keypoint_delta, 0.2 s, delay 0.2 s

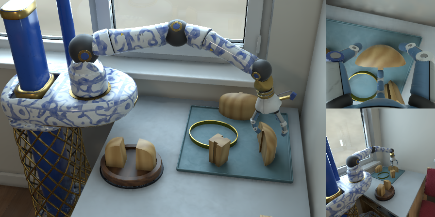R 384 987 1279, 28 96 0, -49 14 -86, 93, tips 0 -55 147, 47 27 147, -47 27 146. Base. Camera 1112, -1 57 82, 100 2 0

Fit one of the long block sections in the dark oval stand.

R499557500505499502500500494t500500500i500500500m500500500 B500500500
